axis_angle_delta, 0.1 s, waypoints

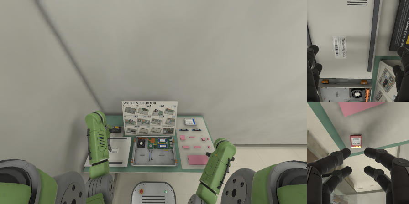R 269 -456 44, -11 -36 -93, 96 -29 0, 22, tips 18 -19 146, 18 19 146, -18 19 146, -18 -19 147. L 407 304 118, 0 0 -100, 100 0 0, 126, tips 18 74 147, 18 -74 147, -18 -74 147, -18 74 147. Base. Camera 111 0 826, 68 0 -74, 0 -100 0

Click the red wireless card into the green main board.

right position: 0.0 0.0 -0.2; rotation: 0.84 -0.26 0.47 0.3; gripper: 2.2; thumb: 0.0 -0.1 0.0; index: 0.0 0.1 0.0; middle: 0.0 0.1 0.0; ring: 0.0 0.0 0.0
left position: 0.0 0.1 0.0; rotation: -0.12 0.20 -0.97 0.9
base: 0.0 0.0 0.0
